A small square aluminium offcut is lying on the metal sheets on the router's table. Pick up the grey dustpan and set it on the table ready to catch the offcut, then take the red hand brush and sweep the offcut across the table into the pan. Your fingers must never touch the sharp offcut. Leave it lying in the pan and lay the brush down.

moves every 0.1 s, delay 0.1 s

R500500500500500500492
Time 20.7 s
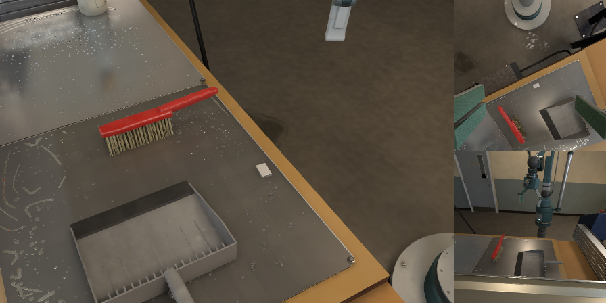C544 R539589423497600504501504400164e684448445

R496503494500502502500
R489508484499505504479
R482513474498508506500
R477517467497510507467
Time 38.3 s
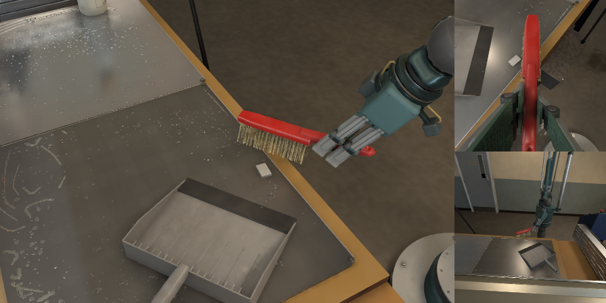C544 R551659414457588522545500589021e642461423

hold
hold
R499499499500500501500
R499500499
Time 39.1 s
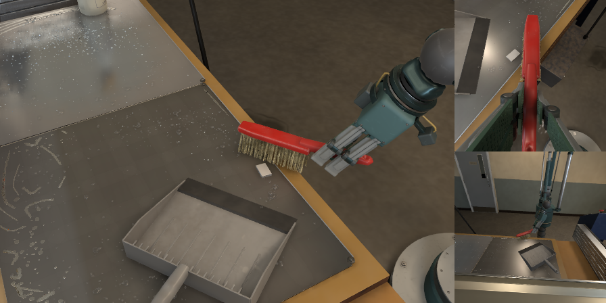C544 R551663414458588521544500590021e637464421

R497503494
R494501488
R491500482
R489500478
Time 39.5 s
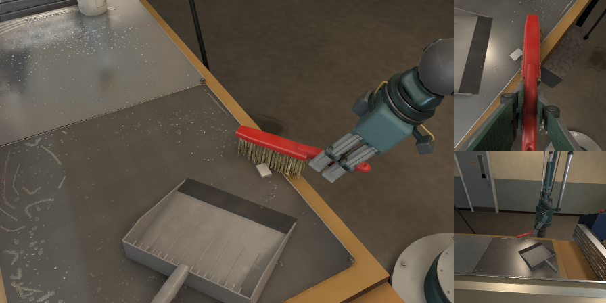C544 R548664409458588522545499589021e635465418

R488500476
R489501477
R489501476
R488500476
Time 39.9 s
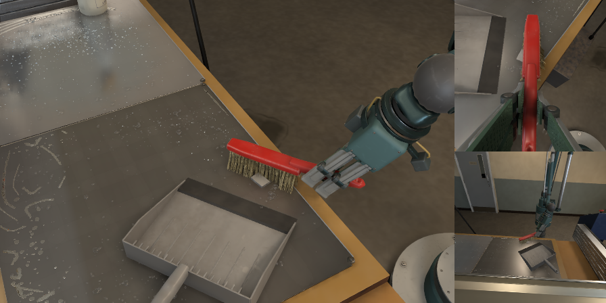C544 R543664397458588523545499589021e634467413

R488500477
R489500479
R491497485
R495493490
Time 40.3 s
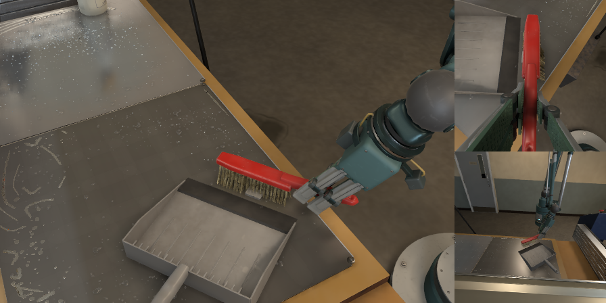C544 R539664389459588522545499589021e633469409

R495489491
R494488488
R492490484
R492493484
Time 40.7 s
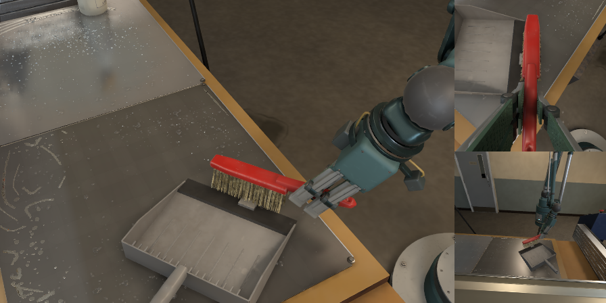C544 R536659384459589521545499589021e636467409

R499497499
R509501516
R512507523
R510512520
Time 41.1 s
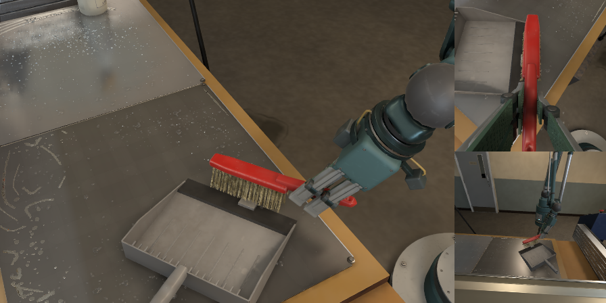C544 R538660388457588520544501590021e636466411

R505512510
R501509500
R495505490
R491501482
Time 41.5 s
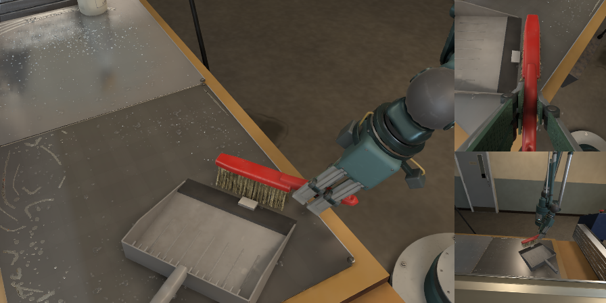C544 R538664389457588521545500589021e633469409

R489499478
R488497478
R489496477
R488497477
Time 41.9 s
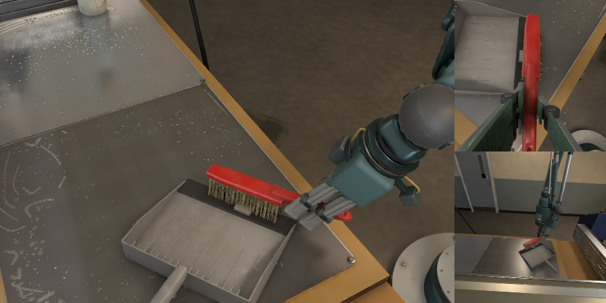C544 R533663379458588522545499589021e632471405

R488499477
R489500478
R494501486
R498501496
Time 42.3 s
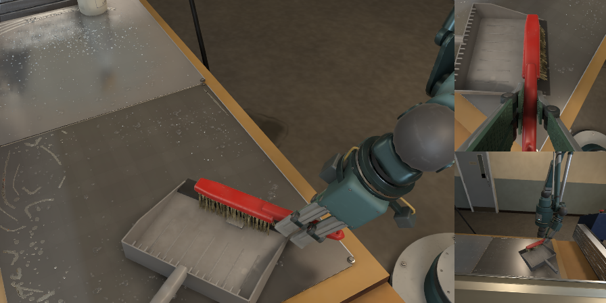C544 R529663370458588523545498589021e631473401

hold
hold
R501489505
R501480510
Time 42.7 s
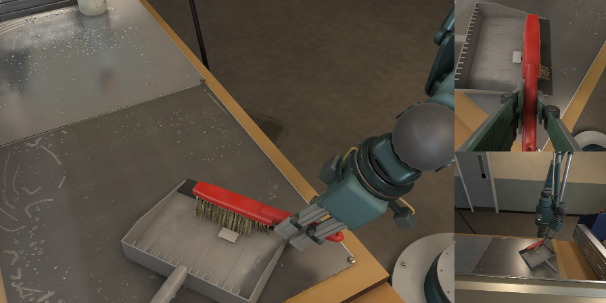C544 R529660372459589521545499589021e632472403

R498479522
R491484532
R486490540
R484497543
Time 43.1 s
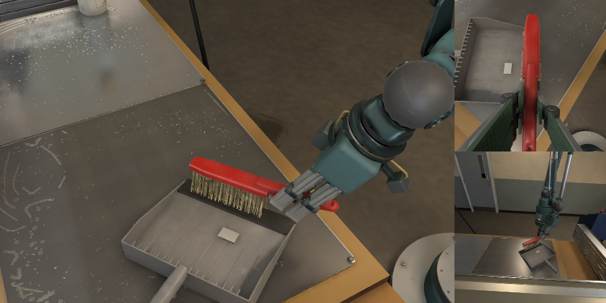C544 R525654386459589520544500590021e636466413

R482500544
R483500543
R484502542
R484504539
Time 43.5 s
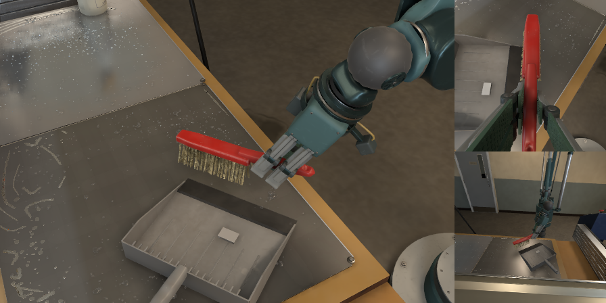C544 R518655403459589519544501590021e632466421

R488512528
R494519516
R498520506
R499516501
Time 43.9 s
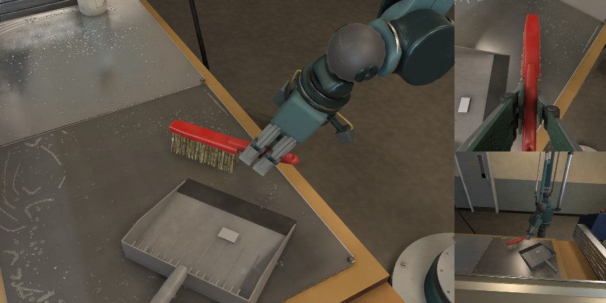C544 R514662412458588521544500590021e624471423

R500509499
hold
hold
hold
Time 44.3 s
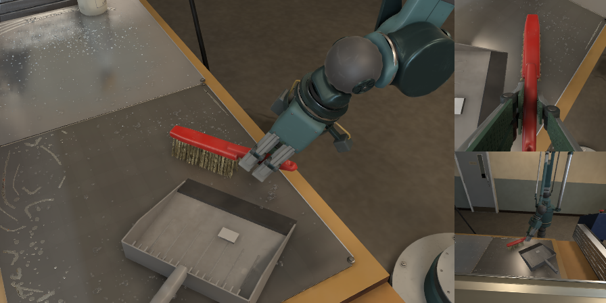C544 R514664412458588521545500589021e622472422

R500500500500500500537
hold
hold
hold
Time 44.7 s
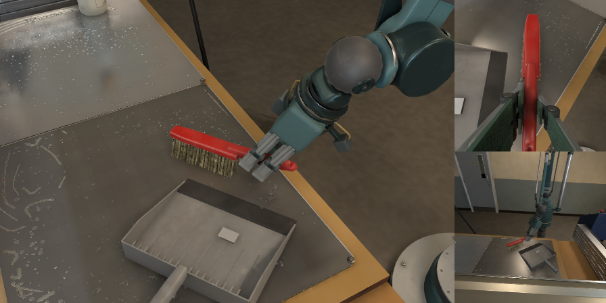C544 R514664412458588521545500589021e622472421

hold
hold
hold
hold
hold
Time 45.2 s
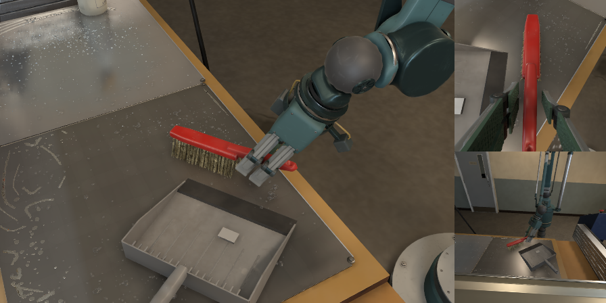C544 R514664412458588521545500589058e622472421

hold
R501498500
R506488497
R512476494500500500505
R517465492
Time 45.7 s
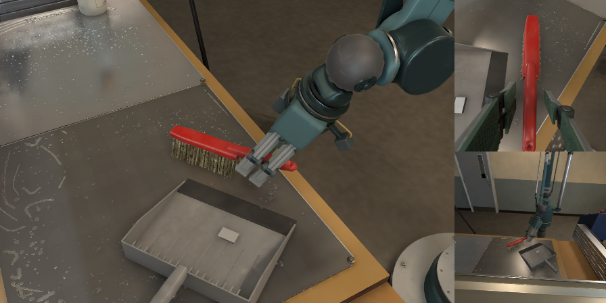C544 R517658411458588521545499589058e628468422

R519460492499500501523
R522457494
R524457497500500500540
R526456501500500500535
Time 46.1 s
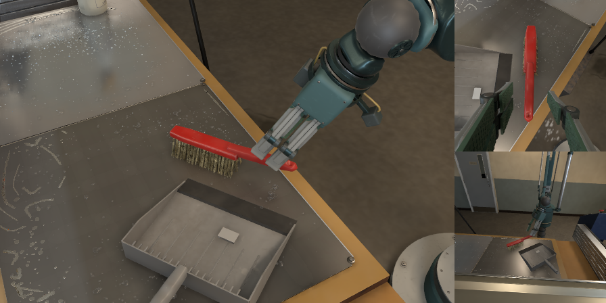C544 R527639408459589521545500589095e650457428

R525458504500500501536
R521466505
R515477503
R508489502
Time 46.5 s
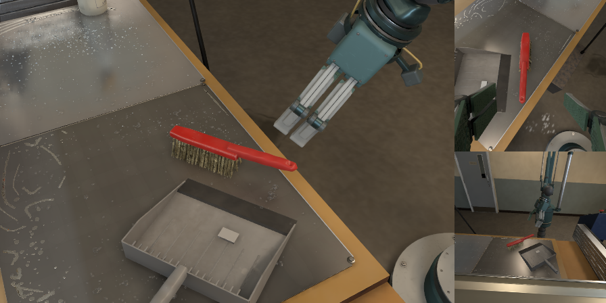C544 R535625409459589521545500589131e670450436

R502497501
hold
hold
hold
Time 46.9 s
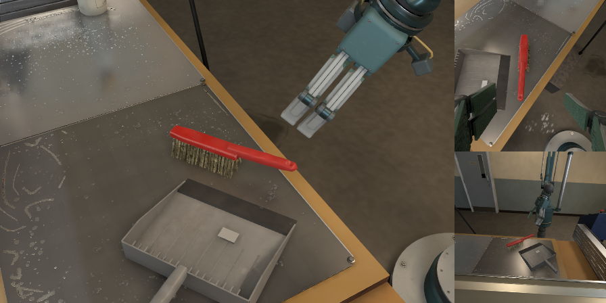C544 R536623410458588521545500589131e671450436

hold
hold
hold
hold
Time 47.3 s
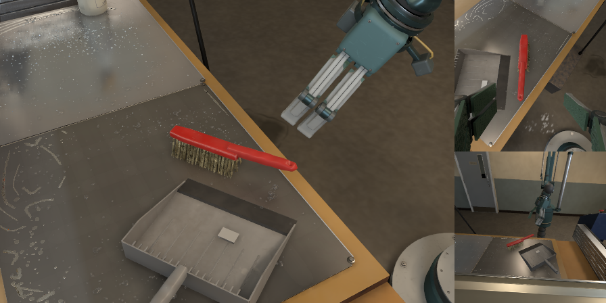C544 R537623410458588521545500589131e671450436

hold
hold
